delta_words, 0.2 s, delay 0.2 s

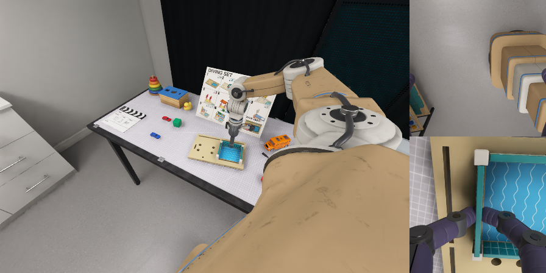R 139 587 537, 3 100 4, -26 5 -96, 0, tips 0 -7 144, 0 8 145. L -523 248 -106, 0 100 0, 64 0 77, 126, tips 0 75 146, 0 -74 147. Base. Head -50 45. Camera 1383, 0 71 71, 100 0 0

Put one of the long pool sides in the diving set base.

R left 2 up 9 tipnear 1t500530480i500457467 L right 0 tipaway 0 E501500
